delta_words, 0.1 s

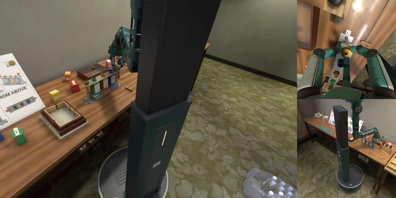R -154 494 955, -1 100 1, 73 1 -68, 22, tips 0 -21 152, 17 10 151, -16 9 151. Base. Camera 634, 7 61 79, 99 -12 0

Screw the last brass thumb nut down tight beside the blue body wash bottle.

R right 1 up 1 cw 12 close 2t500499500i501500500m500500501 B500500500
